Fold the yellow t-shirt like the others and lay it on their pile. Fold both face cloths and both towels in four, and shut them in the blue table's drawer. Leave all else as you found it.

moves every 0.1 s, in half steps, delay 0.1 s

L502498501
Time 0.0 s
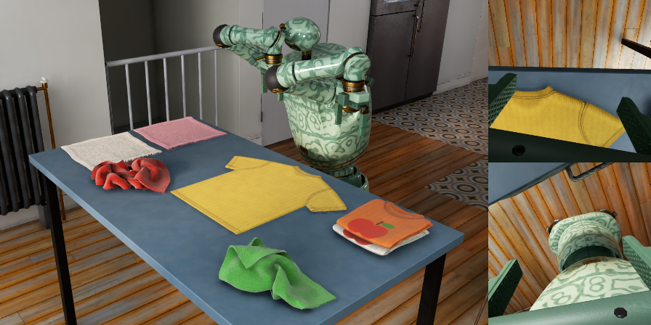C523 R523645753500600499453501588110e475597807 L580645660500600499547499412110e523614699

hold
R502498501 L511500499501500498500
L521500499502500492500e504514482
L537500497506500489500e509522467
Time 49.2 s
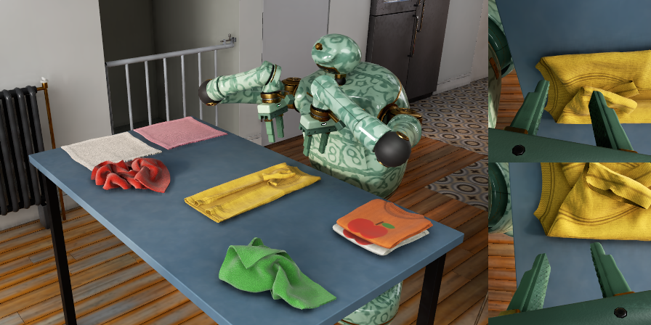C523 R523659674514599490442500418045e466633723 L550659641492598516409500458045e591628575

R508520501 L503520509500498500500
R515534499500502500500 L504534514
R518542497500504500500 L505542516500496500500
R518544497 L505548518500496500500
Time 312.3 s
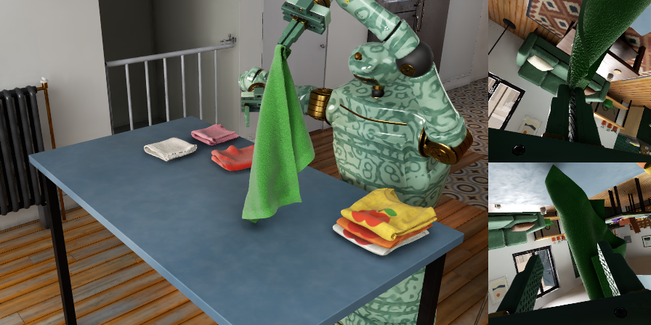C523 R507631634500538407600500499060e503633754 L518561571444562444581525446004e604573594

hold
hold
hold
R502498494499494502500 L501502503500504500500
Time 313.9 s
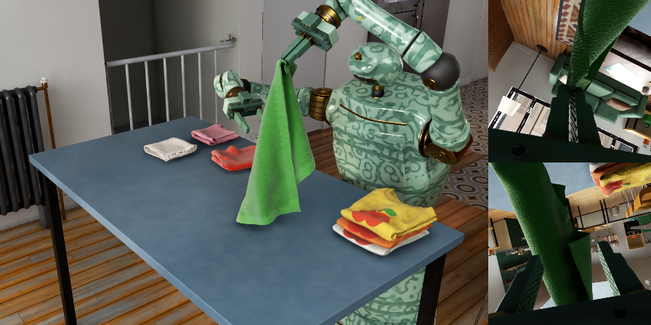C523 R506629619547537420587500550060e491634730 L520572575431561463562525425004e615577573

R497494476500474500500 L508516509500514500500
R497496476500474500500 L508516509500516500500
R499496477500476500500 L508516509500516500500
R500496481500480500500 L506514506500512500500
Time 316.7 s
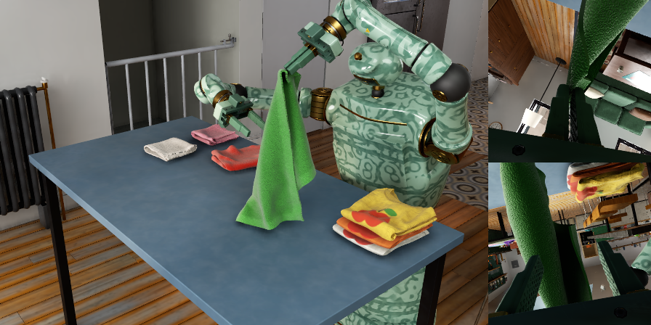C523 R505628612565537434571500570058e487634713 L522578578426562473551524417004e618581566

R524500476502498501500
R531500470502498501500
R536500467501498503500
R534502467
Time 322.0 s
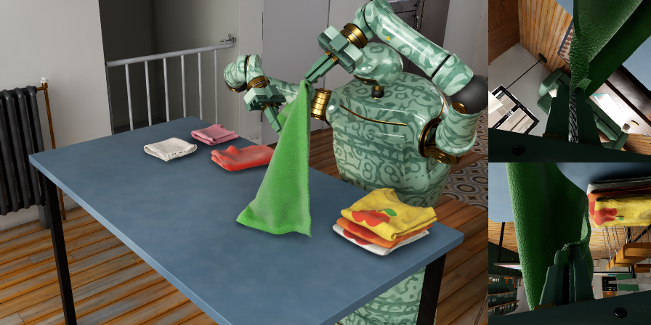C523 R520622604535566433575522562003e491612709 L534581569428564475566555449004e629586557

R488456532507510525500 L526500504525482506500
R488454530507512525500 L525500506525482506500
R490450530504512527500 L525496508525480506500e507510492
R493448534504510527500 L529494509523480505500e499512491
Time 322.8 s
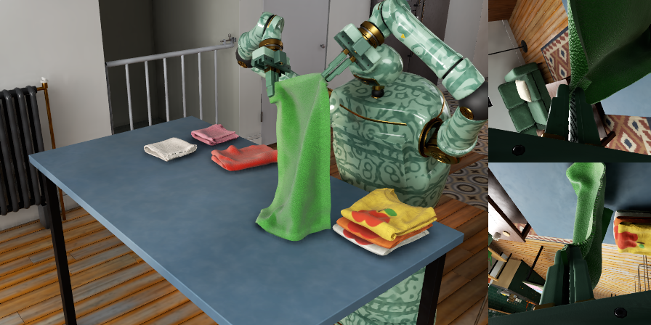C523 R516602617497577436572546552003e502593714 L545581572428566479569572491004e633589553

R501448521507510525500e523468488 L525496512523480505500
R502446520507512525500e524468485 L525494514523480505500
R504442520504512527500e524468483 L525490519523482505500
R506442521504510527500e526468483 L525490519525482506500
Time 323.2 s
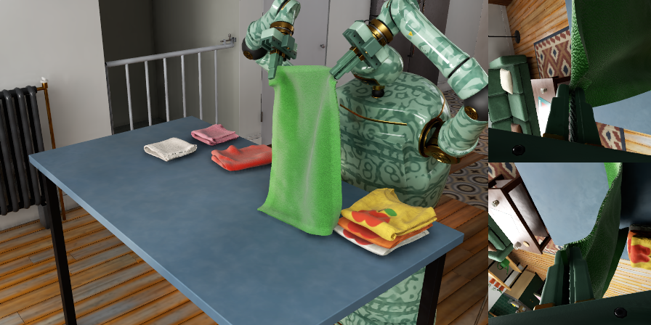C523 R516592621480578440567555549003e505588712 L550580575428566480566575511004e635589553

R508444520506510527500e530468485 L525490519525482506500
R510446520507512525500e536466486 L523490520523482505500
R511446518505512525500e539464489 L520490521523482505500
R510456514503508522500e532472491 L519490521520484504500
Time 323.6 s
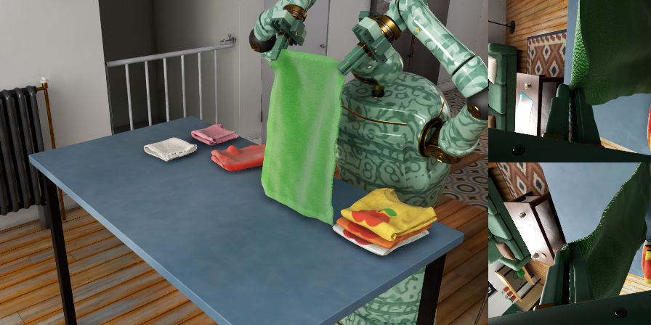C523 R518579626459574447559566547003e514579708 L555578579427567483559573535004e637588553

R510468509501506515500e521482492 L514492515513490504500
R505484504 L506496506508494502500
hold
R499498502499500502500
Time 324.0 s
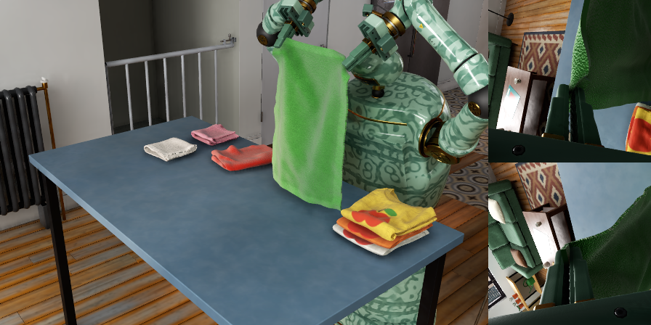C523 R519573628451571449555570545003e517576707 L558577581427566483554571546004e637588554

R499498502
hold
hold
hold
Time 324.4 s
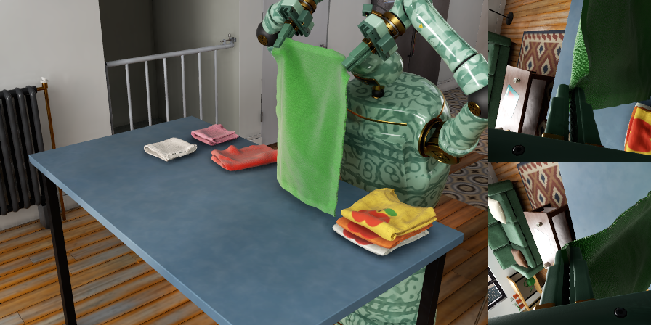C523 R519573628450570449554571545003e517576707 L558577581427566483554571546004e637588554

hold
hold
hold
hold
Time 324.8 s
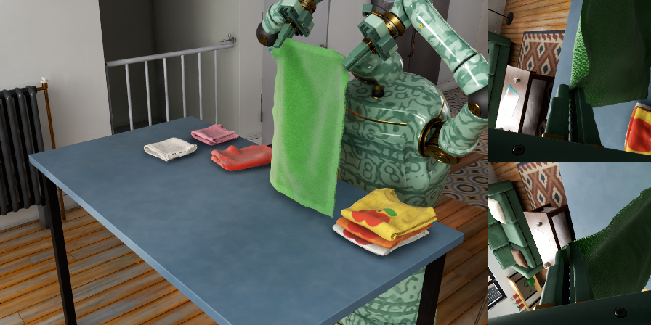C523 R519573628450570449554571545003e517576707 L558577581427566483554571546004e637588554

hold
hold
hold
hold
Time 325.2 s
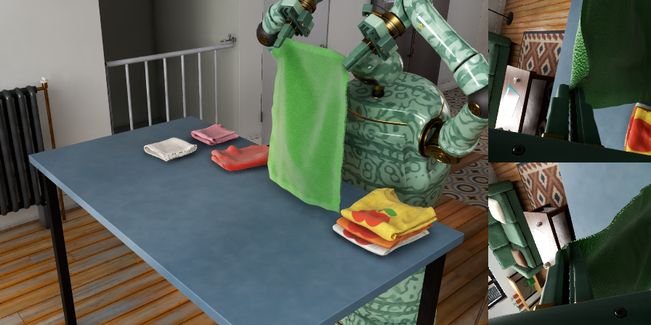C523 R519573628450570449554571545003e517576707 L558577581427566483554571546004e637588554

hold
hold
hold
hold
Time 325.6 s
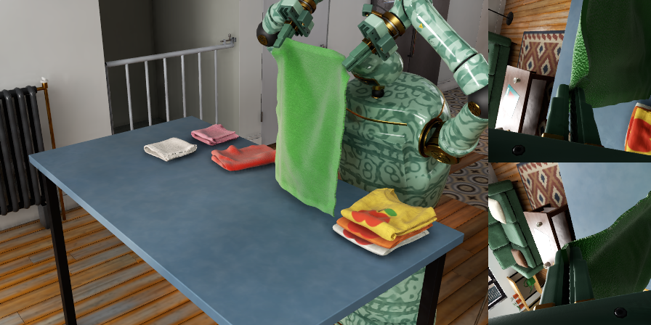C523 R519573628450570449554571545003e517576707 L558577581427566483554571546004e637588554

hold
hold
hold
hold
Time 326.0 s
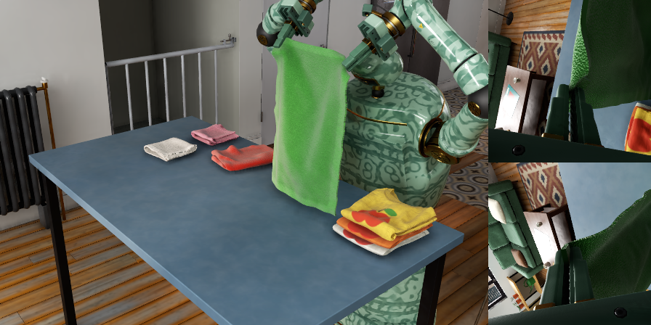C523 R519573628450570449554571545003e517576707 L558577581427566483554571546004e637588554

hold
hold
hold
hold
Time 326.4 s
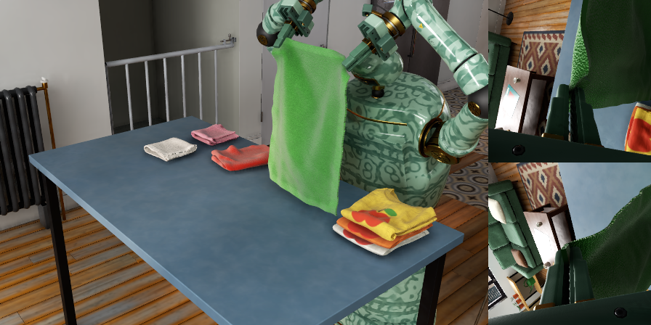C523 R519573628450570449554571545003e517576707 L558577581427566483554571546004e637588554

hold
hold
hold
hold
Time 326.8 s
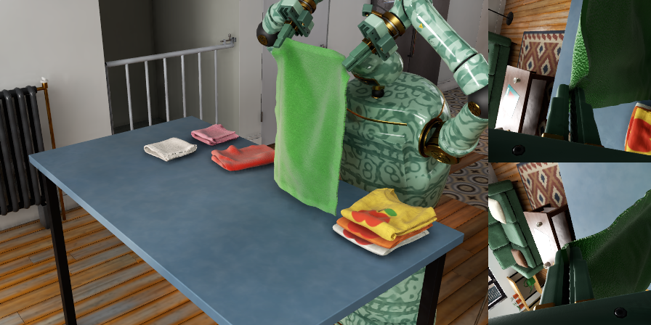C523 R519573628450570449554571545003e517576707 L558577581427566483554571546004e637588554

hold
hold
hold
hold
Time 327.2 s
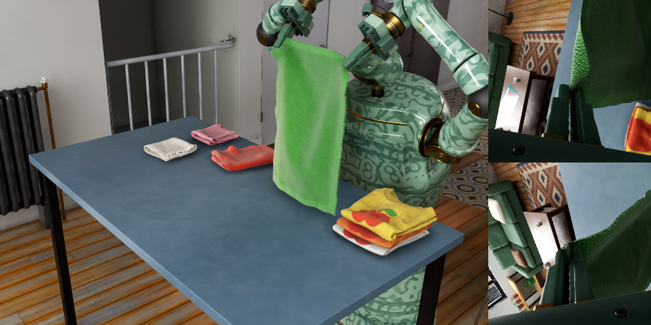C523 R519573628450570449554571545003e517576707 L558577581427566483554571546004e637588554

hold
hold
hold
hold
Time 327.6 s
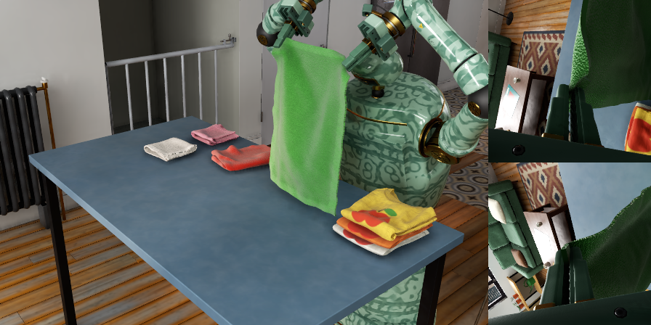C523 R519573628450570449554571545003e517576707 L558577581427566483554571546004e637588554

hold
hold
hold
hold
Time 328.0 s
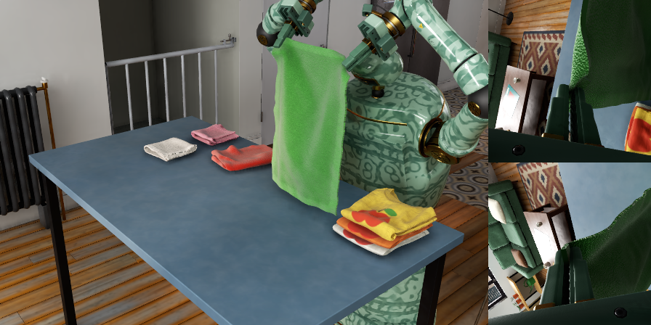C523 R519573628450570449554571545003e517576707 L558577581427566483554571546004e637588554

hold
hold
hold
hold
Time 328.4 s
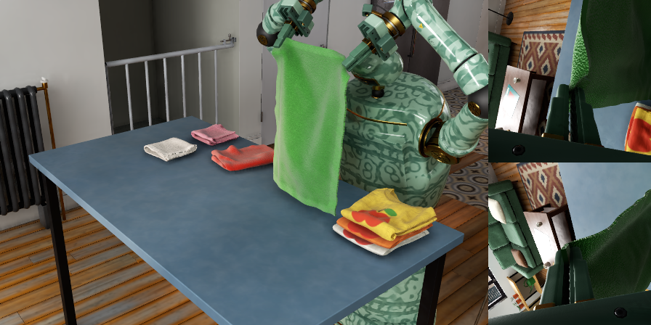C523 R519573628450570449554571545003e517576707 L558577581427566483554571546004e637588554

hold
hold
hold
hold
hold
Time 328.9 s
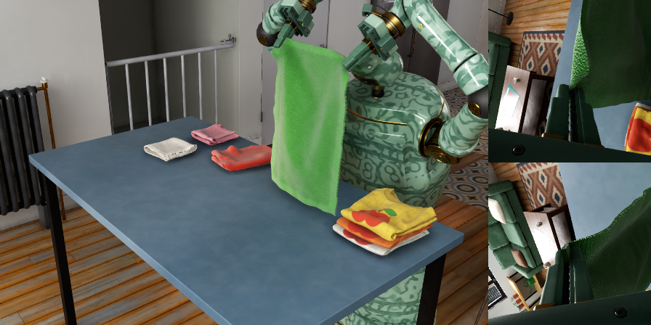C523 R519573628450570449554571545003e517576707 L558577581427566483554571546004e637588554

hold
hold
B497495500
B491484500
B486474500
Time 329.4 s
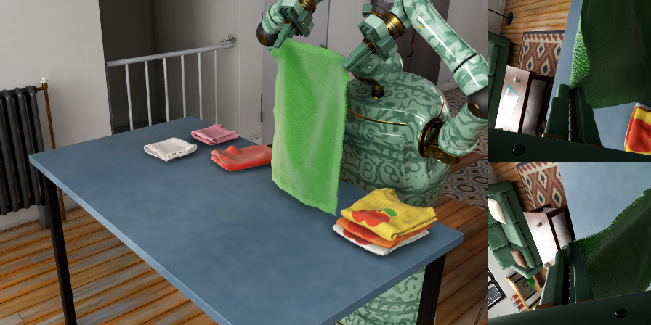C523 R519574629450571450554571546003e516576710 L557577583427566484554570546004e637588557

B484470500
R501498504 B485473499
B490482500
B494494500
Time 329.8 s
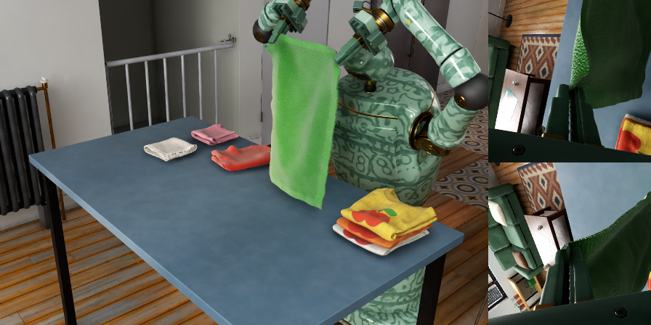C523 R516573644451570449554571545003e514576723 L554576598427566483554571545004e634588569

B488499500
B475499500
B461496500
B450495499
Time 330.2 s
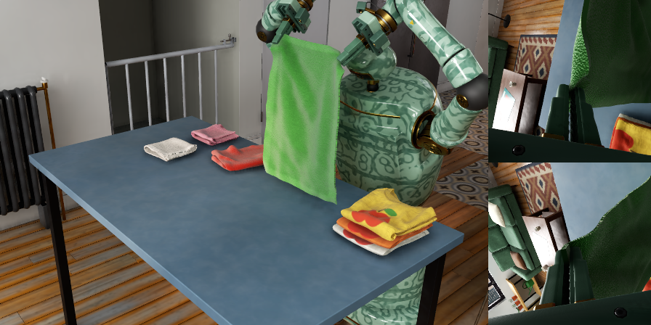C523 R522574650451571449554571545003e521576729 L561577603427567484554570546004e641588576

B443494499
B440495500
B441495500
B445495500
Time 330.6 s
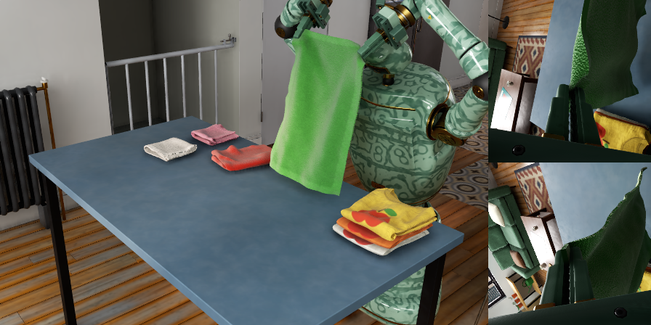C523 R541573668450570449554571545003e539576747 L579577622427566484554571545004e659588594

B454495500
B466497500
B480498500
hold
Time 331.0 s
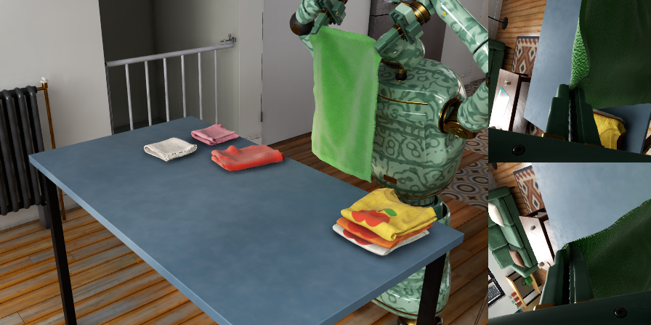C523 R552573680450570449554571545003e550576759 L590576633427566483554571545004e670588605

hold
hold
hold
hold
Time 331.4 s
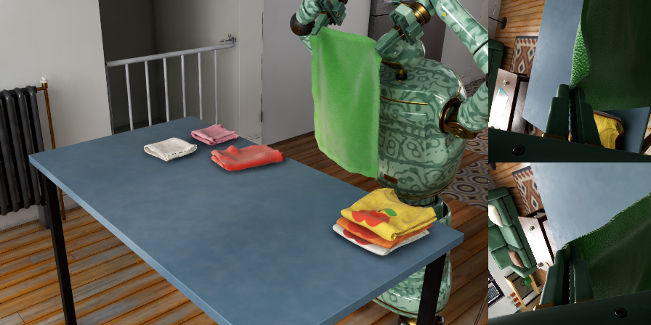C523 R551573679450570449554571545003e549576759 L590577633427567484554571546004e670588605

L501498503
hold
hold
hold
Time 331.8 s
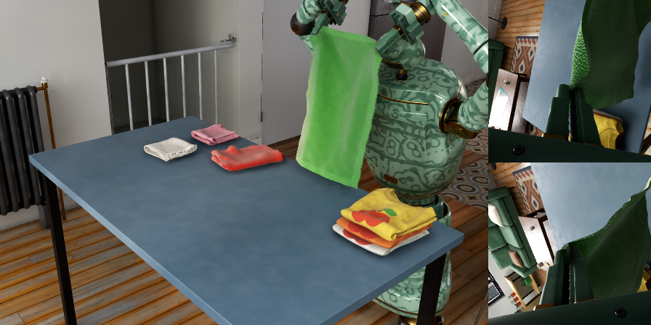C523 R551573679450570449554571545003e550576759 L590577633427566484554571546004e669588605

hold
hold
hold
hold
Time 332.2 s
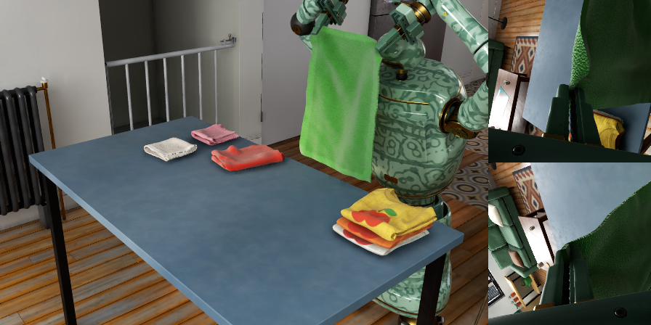C523 R551573679450570449554571545003e550576759 L590577633427566484554571546004e669588605

hold
hold
hold
hold
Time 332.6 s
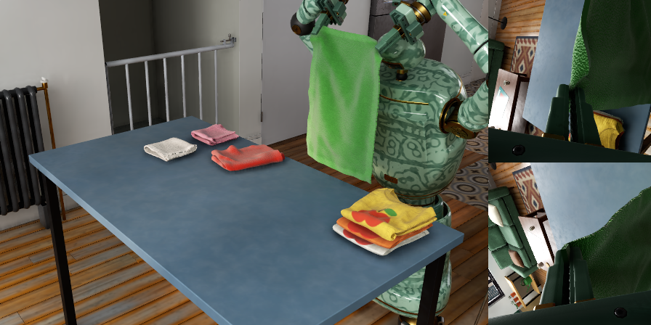C523 R551573679450570449554571545003e550576759 L590577633427566484554571546004e669588605

R507504504503500497500 L506502506503500497500
R513508511507500492500 L513508511507500492500
R520514517510500489500e499500496 L520512515511500487500
R525518521513500485500e498500493 L525516521514500483500
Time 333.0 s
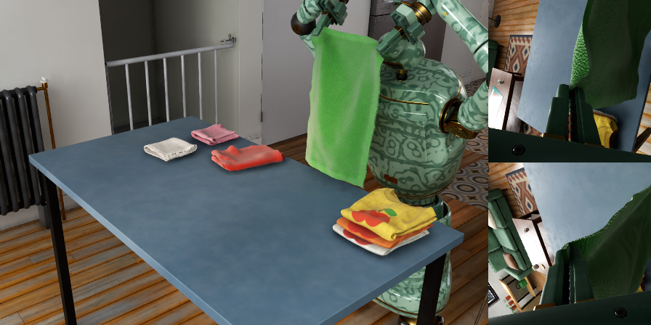C523 R554575681454575453558566548003e550576758 L592578635431571487558566548004e670587606

R525520521514500482500e502500494 L526518523516500482500
R525518521514500482500e503498497 L525518521516500482500
R522516517513498485500e503498497 L520514517511500485500
R517510514509498490500e501498496 L517510514507500490500
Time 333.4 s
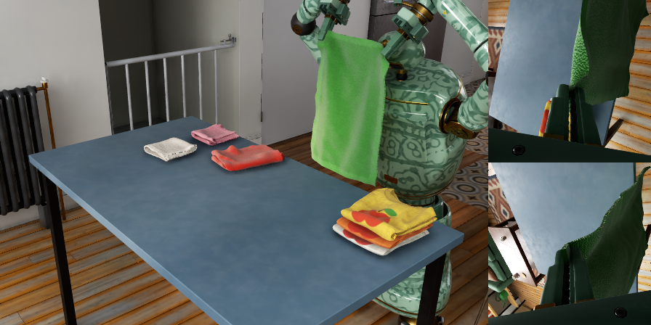C523 R559579685464584460565553554003e550576758 L597582639440580494565553555004e669586606

R510506507506500494500
L503500503503500499500
hold
hold
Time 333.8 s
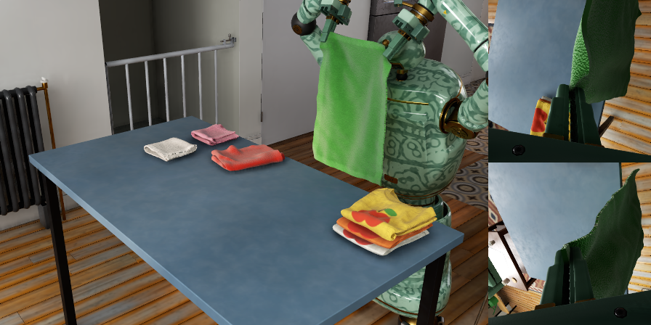C523 R560580686466586463566550556003e550576757 L598583640442581496566550556004e669587606

hold
hold
L502500501
hold
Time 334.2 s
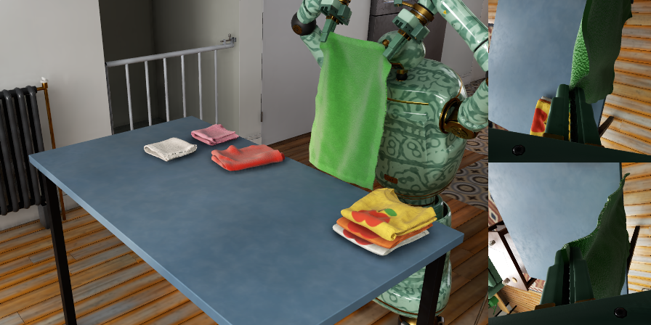C523 R560580686466586463566550556003e550576757 L598583640442581496566550556004e669587606

hold
hold
hold
hold
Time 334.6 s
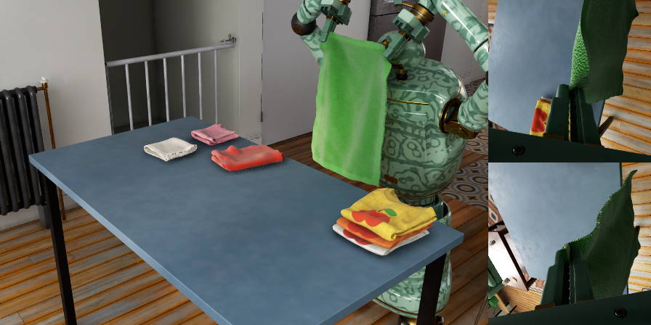C523 R560580686466586463566550556003e550576757 L598583640442581496566550556004e669587606

hold
hold
hold
hold
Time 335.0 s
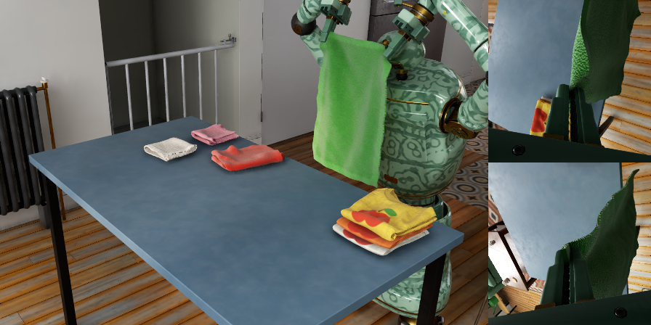C523 R560580686466586463566550556003e550576757 L598583640442581496566550556004e669587606

hold
hold
hold
hold
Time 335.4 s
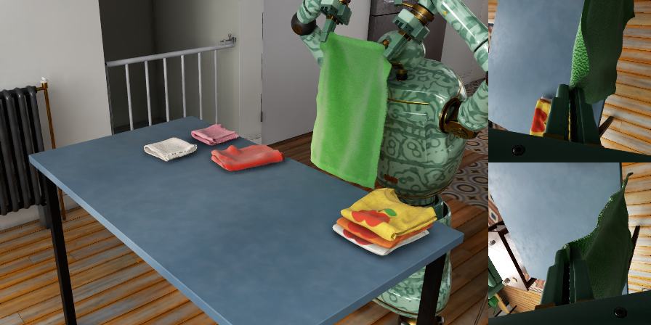C523 R560580686466586463566550556003e550576757 L598583640442581496566550556004e669587606

hold
hold
hold
hold
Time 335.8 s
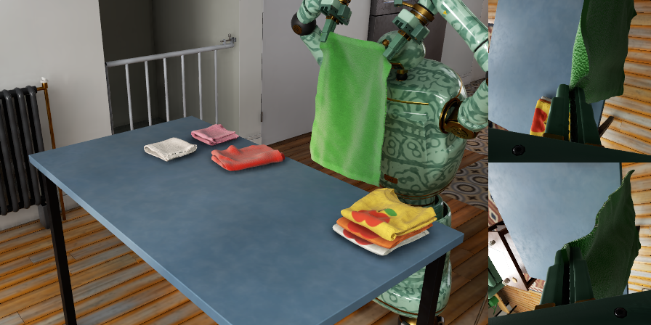C523 R560580686466586463566550556003e550576757 L598583640442581496566550556004e669587606

hold
hold
hold
hold
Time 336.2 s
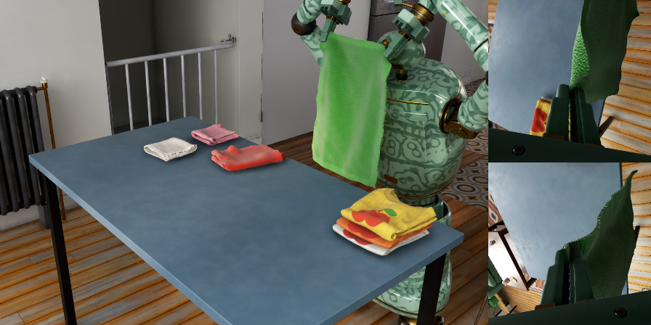C523 R560580686466586463566550556003e550576757 L598583640442581496566550556004e669587606

hold
hold
hold
hold
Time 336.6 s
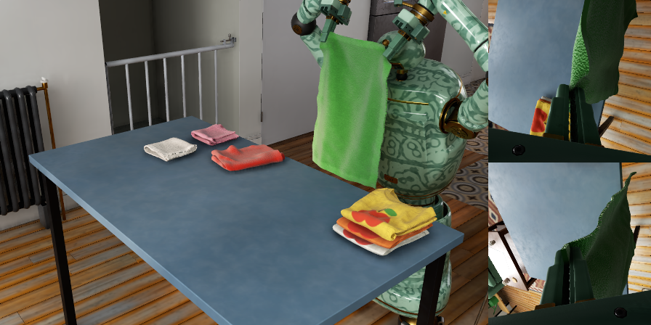C523 R560580686466586463566550556003e550576757 L598583640442581496566550556004e669587606

hold
hold
hold
hold
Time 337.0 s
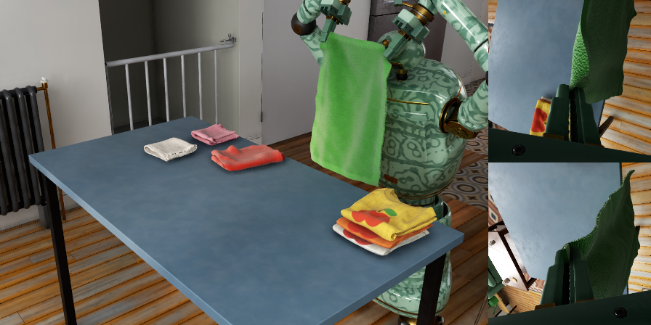C523 R560580686466586463566550556003e550576757 L598583640442581496566550556004e669587606

hold
hold
hold
hold
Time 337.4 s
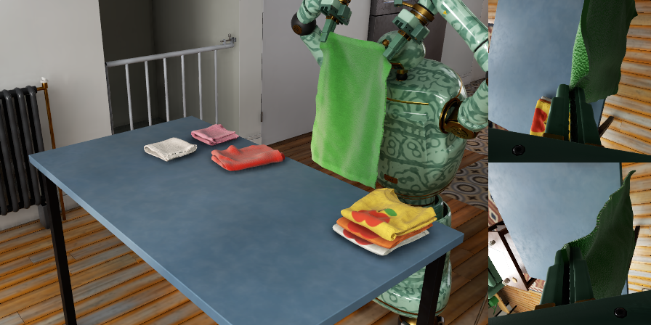C523 R560580686466586463566550556003e550576757 L598583640442581496566550556004e669587606

hold
hold
hold
hold
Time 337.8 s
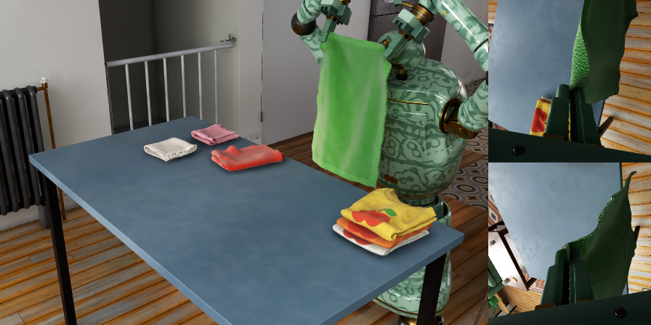C523 R560580686466586463566550556003e550576757 L598583640442581496566550556004e669587606

hold
hold
hold
hold
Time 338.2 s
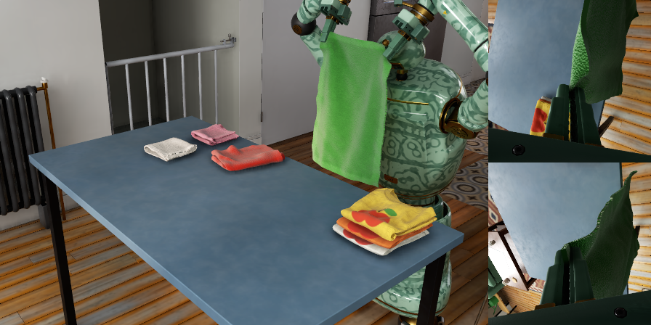C523 R560580686466586463566550556003e550576757 L598583640442581496566550556004e669587606

hold
hold
hold
hold
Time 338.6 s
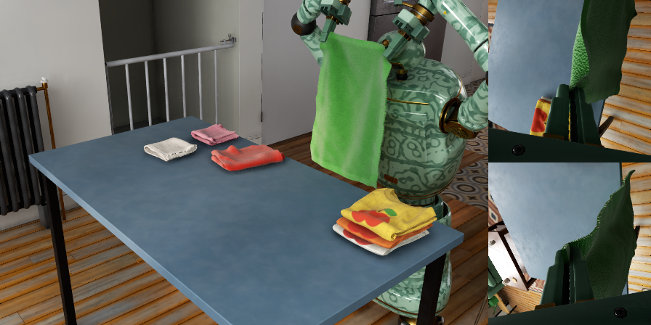C523 R560580686466586463566550556003e550576757 L598583640442581496566550556004e669587606

hold
R501502503 L502500501
R501512503 L502510501501500498500
R500526500501500498500 L500524500
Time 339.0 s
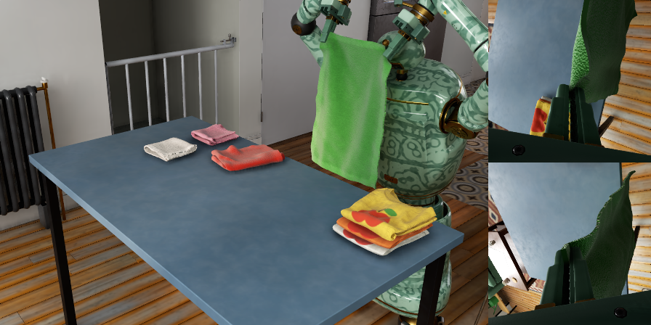C523 R560581686466586462566550556003e549577757 L598584640442581496566550556004e669587606

R500544500503500497500 L498542499503500497500
R499556497503500497500 L499554497
R497562497503500497500 L499558497503500497500
R495562496 L495558496503500497500
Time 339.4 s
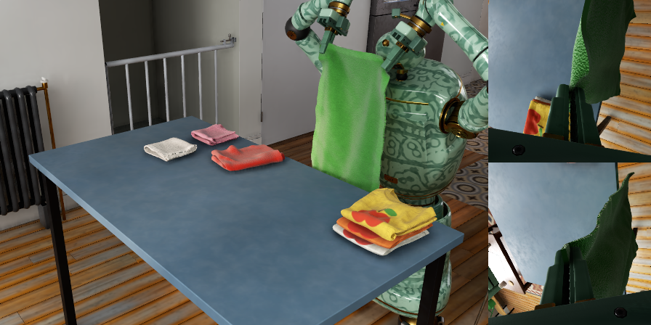C523 R559591686467587464567548556003e545581757 L598593640443582497567549556004e669591602

R489558490 L487556489
R480554483 L480552483
R472548476 L472546476500500500500
R467540472 L465540472497500501500
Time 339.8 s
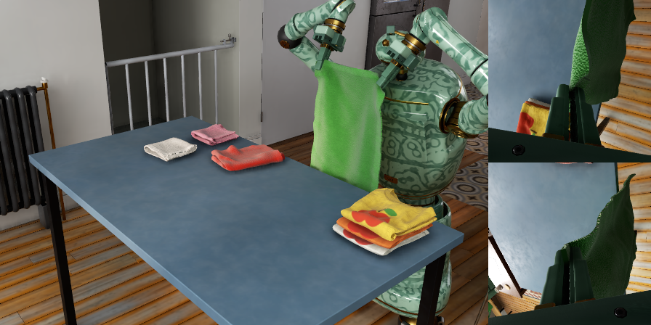C523 R555605682468588464567548556003e536590755 L593606636444583498567548557004e668601596

R464536469497500501500 L462536469
R460534468497498503500 L462532467499500504500
R459530466497498503500 L461528464499500504500
R457526463497500503500 L457526463497500503500
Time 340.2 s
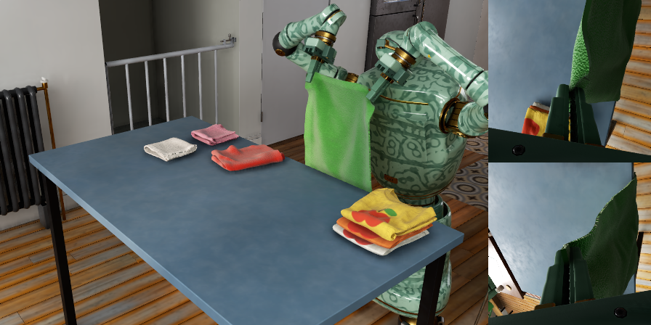C523 R546612675467587463566549556003e532595752 L585614629442582497567549556004e666606594

R457524463497500503500 L455522464497500503500
R457522465497500503500e485528481 L455520464497498503500
R455520464497500503500 L455518462496498505500
R455518462496500505500 L455518462
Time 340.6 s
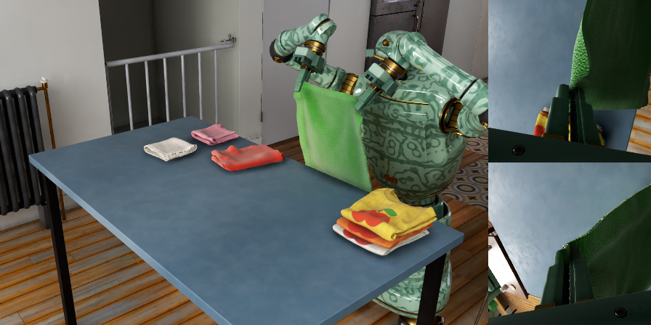C523 R536617666465585461566552555003e530601748 L575619620440580494565552555004e662610593

R455518462 L455518462497500503500
R455516462497500503500 L455516462497500503500
R453516462497500503500 L453516462499500504500
R453516462496500505500 L453514462498500506500
